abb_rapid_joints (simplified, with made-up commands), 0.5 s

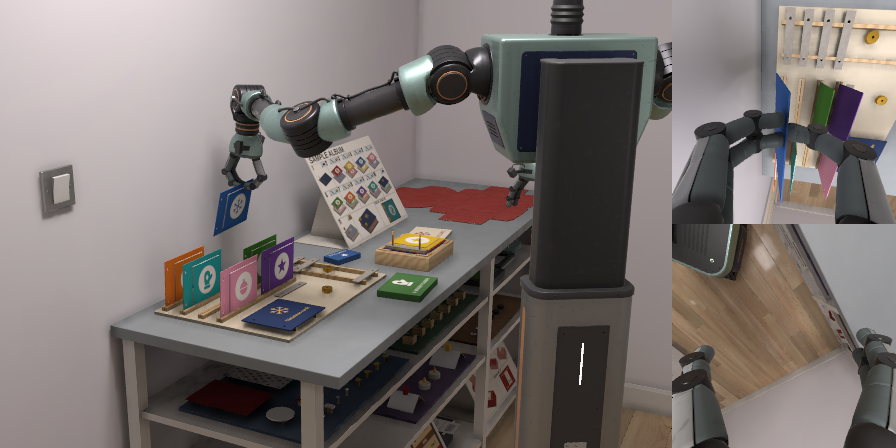R joints 42 -14 56 -12 -98 -18, 614 -119 131, 0 -3 -100, 90 43 -1, 126, tips 0 -85 139, 12 83 141, -12 84 141. L joints 19 64 68 56 -93 39, 449 682 243, 7 9 -99, -51 -85 -11, 0, tips 0 10 128, 12 -7 130, -12 -7 131. Torso joints 816. Base. Camera -1723 596 741, 96 -7 -26, -7 -100 0
T_ROB_R: MoveAbsJ [41.5,-13.7,55.6,-12.1,-98.0,-18.0], v10, fine, tool0;
T_ROB_R: g_MoveTo 126.1;
T_ROB_R: Set_thumb [0.0,-85.3,139.4];
T_ROB_R: Set_index [11.5,83.5,140.7];
T_ROB_R: Set_middle [-11.5,83.6,140.6];
T_ROB_L: MoveAbsJ [19.4,64.3,67.8,56.0,-93.1,38.6], v10, fine, tool0;
T_ROB_L: g_MoveTo 0.0;
T_ROB_L: Set_thumb [0.0,9.8,128.3];
T_ROB_L: Set_index [11.5,-6.8,130.5];
T_ROB_L: Set_middle [-11.5,-6.8,130.5];
Set_torso [815.7];
Set_base [0.0,0.0,0.0];

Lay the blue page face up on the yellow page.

T_ROB_R: MoveAbsJ [35.9,-12.9,66.8,-5.8,-97.8,-29.6], v100, fine, tool0;
T_ROB_R: g_MoveTo 125.5;
T_ROB_R: Set_thumb [0.0,-85.4,139.4];
T_ROB_R: Set_index [11.5,83.5,140.5];
T_ROB_R: Set_middle [-11.5,83.5,140.4];
T_ROB_L: MoveAbsJ [23.8,56.0,78.4,58.2,-104.0,56.3], v300, fine, tool0;
T_ROB_L: Set_thumb [0.0,5.2,125.5];
T_ROB_L: Set_index [11.5,-2.3,128.0];
T_ROB_L: Set_middle [-11.5,-2.2,127.9];
Set_base [0.0,-0.3,0.0];
